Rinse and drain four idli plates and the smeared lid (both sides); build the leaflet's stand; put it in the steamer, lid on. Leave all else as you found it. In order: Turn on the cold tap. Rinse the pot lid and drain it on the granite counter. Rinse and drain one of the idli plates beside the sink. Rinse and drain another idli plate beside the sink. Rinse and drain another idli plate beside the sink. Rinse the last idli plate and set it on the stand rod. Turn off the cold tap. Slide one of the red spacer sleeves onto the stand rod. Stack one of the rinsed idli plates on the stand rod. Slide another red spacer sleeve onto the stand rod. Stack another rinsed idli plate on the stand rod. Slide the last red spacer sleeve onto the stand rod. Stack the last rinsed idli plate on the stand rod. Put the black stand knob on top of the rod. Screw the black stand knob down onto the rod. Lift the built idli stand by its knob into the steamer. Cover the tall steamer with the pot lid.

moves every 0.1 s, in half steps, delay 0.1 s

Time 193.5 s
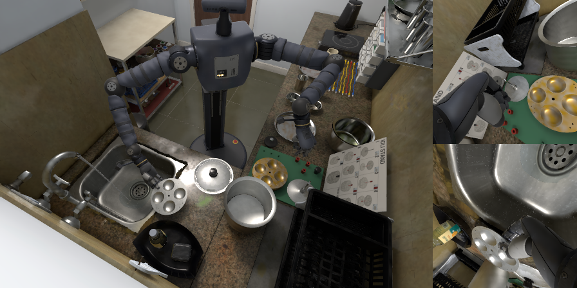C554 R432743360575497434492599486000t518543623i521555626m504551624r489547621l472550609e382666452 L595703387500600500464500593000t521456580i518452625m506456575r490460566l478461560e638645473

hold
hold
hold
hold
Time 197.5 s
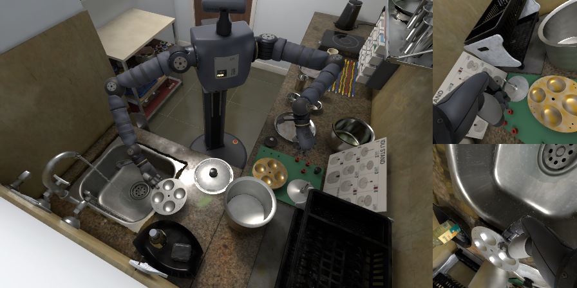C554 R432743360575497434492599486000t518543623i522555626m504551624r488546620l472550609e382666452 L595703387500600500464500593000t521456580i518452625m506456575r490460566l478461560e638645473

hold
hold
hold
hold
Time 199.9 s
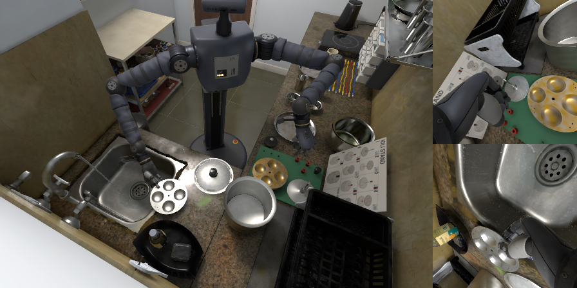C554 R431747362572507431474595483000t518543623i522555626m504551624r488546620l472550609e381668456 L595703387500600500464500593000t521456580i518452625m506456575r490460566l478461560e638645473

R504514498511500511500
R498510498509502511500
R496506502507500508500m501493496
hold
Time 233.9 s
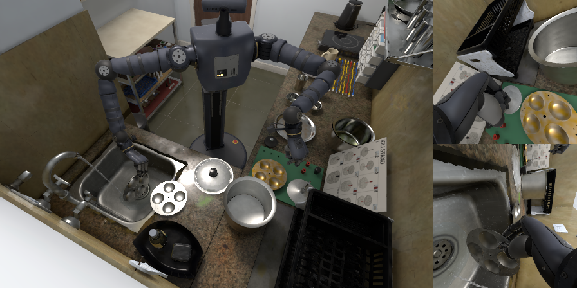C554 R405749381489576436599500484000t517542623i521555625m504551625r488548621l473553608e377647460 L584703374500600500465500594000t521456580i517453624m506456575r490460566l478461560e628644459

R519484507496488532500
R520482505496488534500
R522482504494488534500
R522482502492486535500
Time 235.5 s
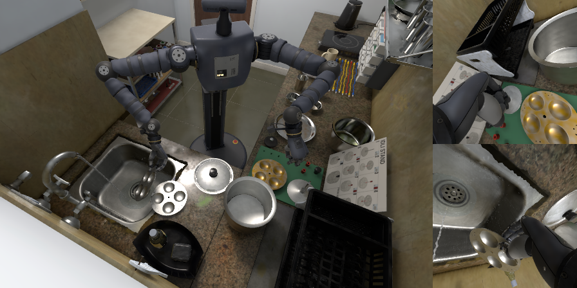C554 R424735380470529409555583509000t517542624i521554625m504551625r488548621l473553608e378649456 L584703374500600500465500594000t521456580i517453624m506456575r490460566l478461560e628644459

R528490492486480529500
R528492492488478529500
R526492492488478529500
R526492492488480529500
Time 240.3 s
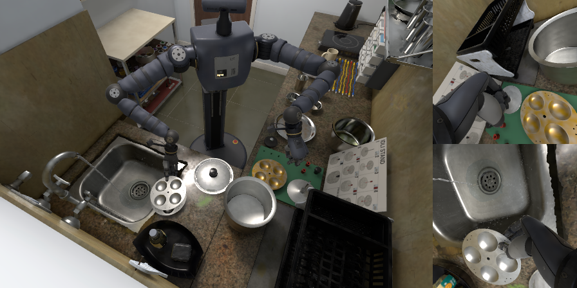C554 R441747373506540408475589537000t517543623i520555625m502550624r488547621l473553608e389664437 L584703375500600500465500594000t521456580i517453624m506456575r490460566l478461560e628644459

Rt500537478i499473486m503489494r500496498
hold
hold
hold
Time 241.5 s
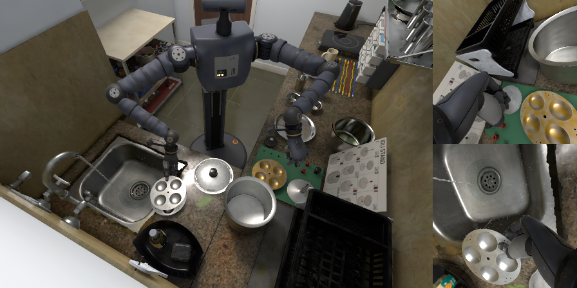C554 R441747373506540408475589537000t517542624i520556626m503551625r488548621l473553608e389664438 L586709374500600500465500594000t521456580i517453624m506456575r490460566l478461560e628647459

R502500498t500498500i500503500m498503500r500503500l500503500 L528598494e498542500
R502498498t500498499i500504499m499504499r499505500l500505500 L522598496e496540500
Rt499492500i500508500m498513501r499510500l499508500 L512598497e492546499
R498498500t498488500i501508500m500513500r499516502l499509501 L506576500e492540499
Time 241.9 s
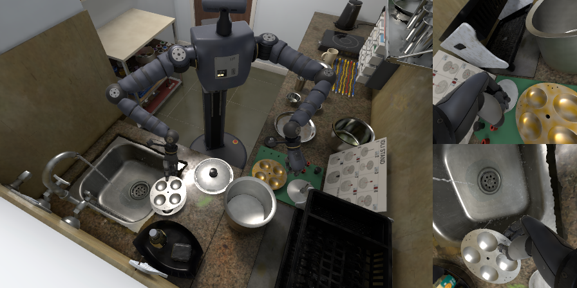C554 R441746373506540409475589538005t517538624i520560625m502554624r487553621l473559608e389663437 L590730373500600500465500594000t521456580i517453624m506456575r490460566l478461560e627657459

Rt498491501i501507501m502515501r499511501l500508501 L502538502e498518502
R499498510t499496501i501503500m502512501r500506500
R496496528m502509502r501501499 L500498500
R495496546i500499500m502503501
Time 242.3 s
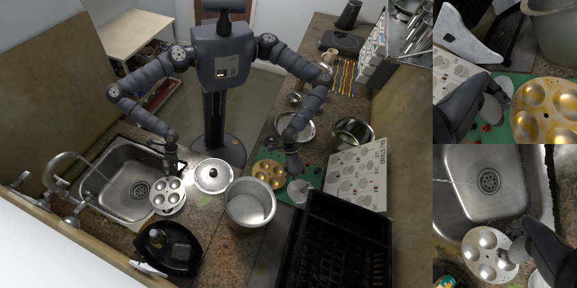C554 R441746376506540409475589538025t515529625i521567626m503570625r487564622l472566609e388663439 L590735373500600500465500594000t521456580i517453624m506456575r490460566l478461560e627659459

R496496556i500497500m501496501
R510488549506496498500m500494500
R538474533516488495500
R562464520522480492500
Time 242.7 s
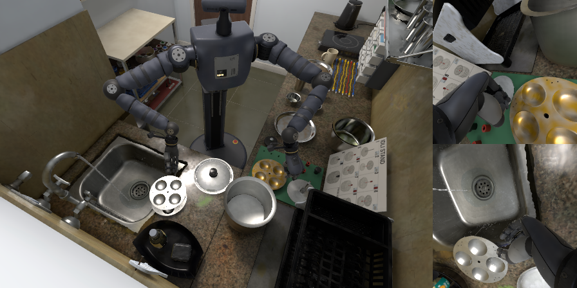C554 R444743386510545411475588541021t515529625i521564626m504565626r487565622l472566609e385661442 L590734374500600500465500594000t521456580i517453624m506456575r490460566l478461560e627659459

R577458513525478490500
R585458508525476490500
R591458508523472490500
R595464507520472493500
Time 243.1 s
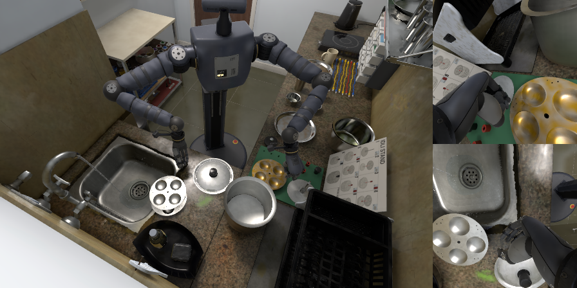C554 R462735389529559424472581552020t515529625i521564626m504565625r487565622l472566609e389660436 L590735373500600500465500594000t521456580i517453624m506456575r490460566l478461560e627659459

R599470505516472493500
R600476503512472493500
R600482503508472493500
R603486505502472494500
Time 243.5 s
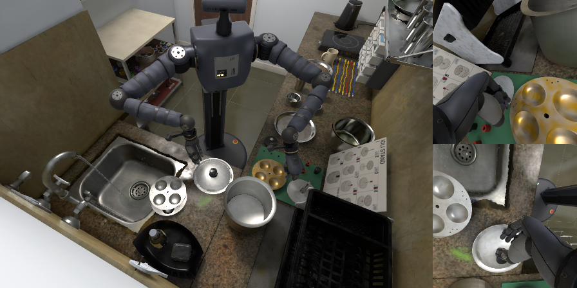C554 R484730391546563438465577553020t515529625i521564626m504565625r487565622l472566609e399664425 L590735373500600500465500594000t521456580i517453624m506456575r490460566l478461560e627659459

R603490505498472494500e564516447
R603494509495472492500e567514451
R601498511493470492500
R601504513492468495500
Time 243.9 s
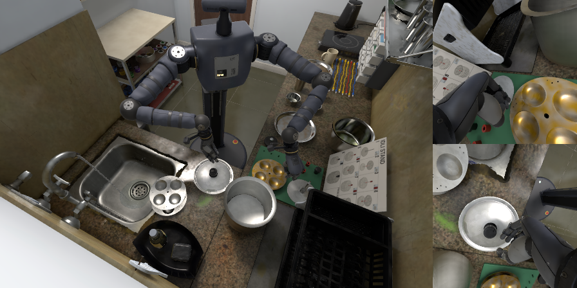C554 R507728392562559448459581542020t515529625i521564626m504565625r487565622l472566609e413667414 L590735373500600500465500594000t521456580i517453624m506456575r490460566l478461560e627659459

R601512515492468497500
R601520513494470498500
R599524511496472500500
R596534501498476502500
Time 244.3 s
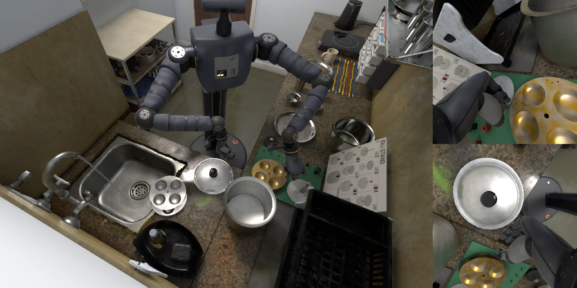C554 R529732395573556460452583528020t515529625i521564626m504565625r487565622l472566609e431672407 L590734373501600500465500594000t521456580i517453624m506456575r490460566l478461560e627659459

R591544487498484504500
R567538483
R531518490500498500500
hold
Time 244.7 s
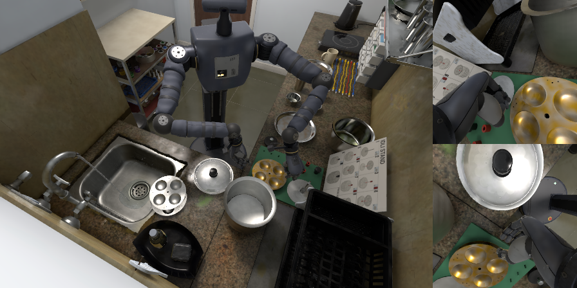C554 R543739393574557465448582524020t515529625i521564626m504565625r487565622l472566609e445676405 L591735373500600500465500594000t521456580i517453624m506456575r490460566l478461560e627659459

hold
hold
hold
hold
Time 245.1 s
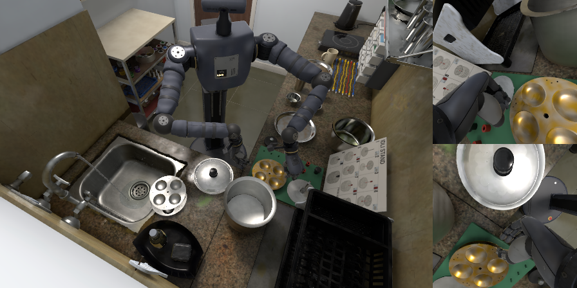C554 R543739393574557465448582524020t515529625i521564626m504565625r487565622l472566609e445676405 L590734373500600500465500594000t521456580i517453624m506456575r490460566l478461560e627659459

hold
hold
hold
hold
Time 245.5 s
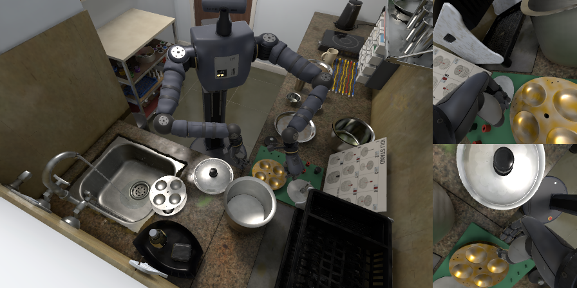C554 R543739393574557465448582524020t515529625i521564626m504565625r487565622l472566609e445676405 L590734373500600500465500594000t521456580i517453624m506456575r490460566l478461560e627659459

hold
hold
hold
R514502497t500498500i500502500m500502500r500502500l500503500 L500516502
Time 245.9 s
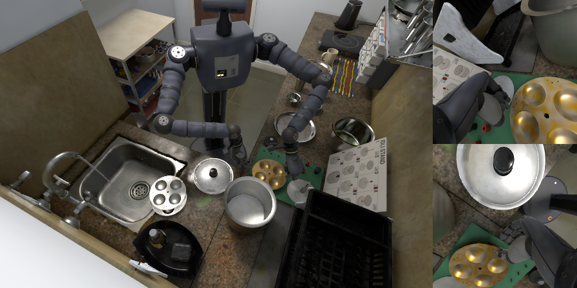C554 R543739393574557465448582524020t515529625i521564626m504565625r487565622l472566609e445676405 L590735373500600500465500594000t521456580i517453624m506456575r490460566l478461560e627659459

R526504492 L502530504
R522504494l500502500 L504530504
L502522500
L500516500
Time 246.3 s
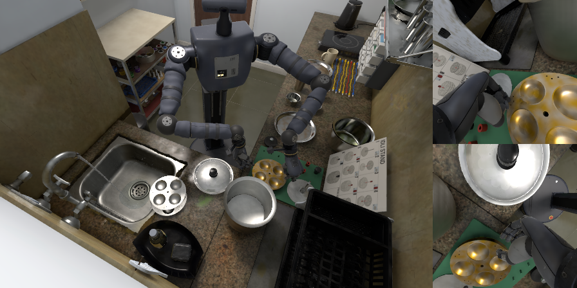C554 R547739392574557465448582524024t515527625i521566626m504567625r487567622l472569609e449677405 L591740374500600500465500594000t521456580i517453624m506456575r490460566l478461560e626662459

L498514502
L498508500
Li500499500
Li500498501
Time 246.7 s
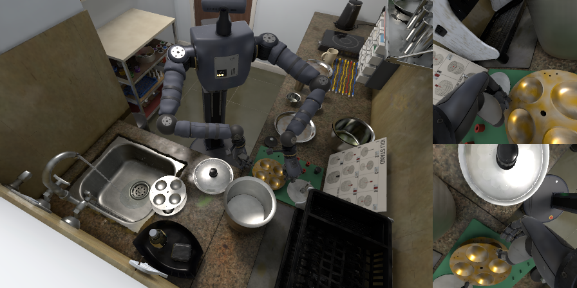C554 R546739392574557465448582524024t515527625i521566626m504567625r487567622l472569609e449677405 L591742374500600500465500594000t521456580i517454624m506456575r490460566l478461560e626664459

hold
R500500500
hold
hold
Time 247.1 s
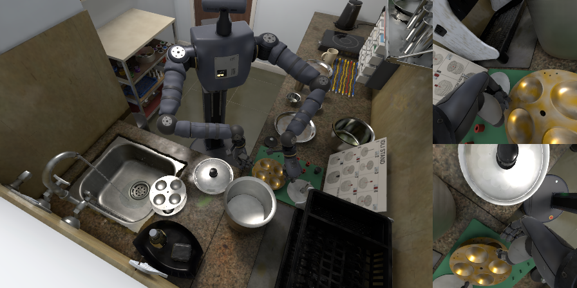C554 R546739392574557465448582524024t515527625i521566626m504567625r487567622l472569609e449677405 L591742374500600500465500594000t521456580i518453624m506456575r490460566l478461560e626664459

Li499498501
hold
hold
hold
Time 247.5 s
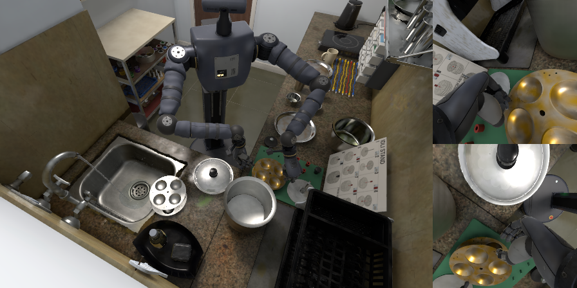C554 R546739392574557465448582524024t515527625i521566626m504567625r487567622l472569609e449677405 L591742374500600500465500594000t521456580i517452625m506456575r490460566l478461560e626664459

Li500499500
hold
Li499500500
hold
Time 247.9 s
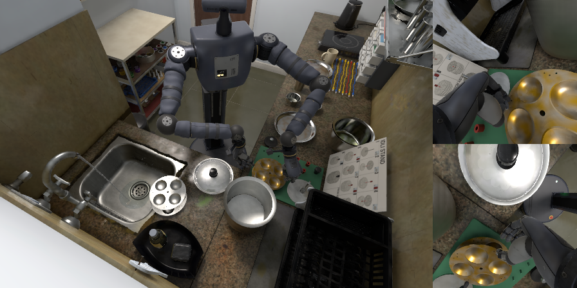C554 R546739392574557465448582524024t515527625i521566626m504567625r487567622l472569609e449677405 L591742374500600500465500594000t521456580i517452624m506456575r490460566l478461560e626664459

hold
Li499500500
Li500499500
R502500498
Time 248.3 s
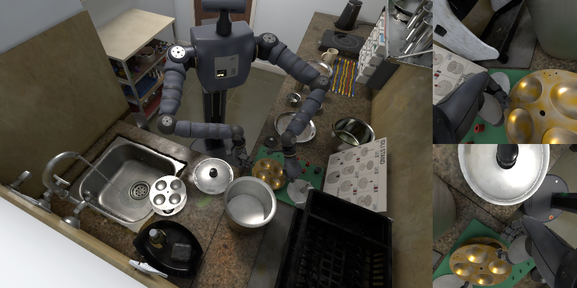C554 R546739392574557465448582524024t515527625i521566626m504567625r487567622l472569609e449677405 L591742374500600500465500594000t521456580i517453624m506456575r490460566l478461560e626664459

R508500495
R516498493 Li499497501
R521498490 Li499496502
R521498490
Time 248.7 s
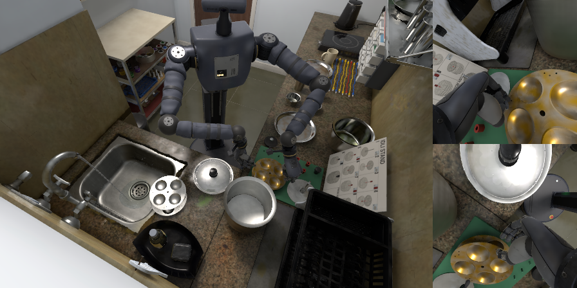C554 R549739391574557465448582524024t515527625i521566626m504567625r487567622l472569609e452677405 L591742374500600500465500594000t521456580i517450625m506456575r490460566l478461560e626664459

R521498490 Li500499500
R519500491 Li500502499
R519500491
R517498491
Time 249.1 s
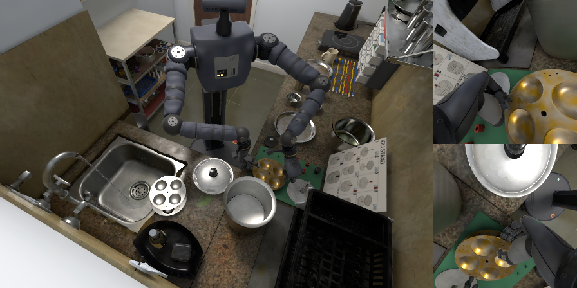C554 R554739389574557465448582524024t515527625i521566626m504567625r487567622l472569609e456677404 L591742374500600500465500594000t521456580i517454624m506456575r490460566l478461560e626664459

R512498493
hold
hold
hold
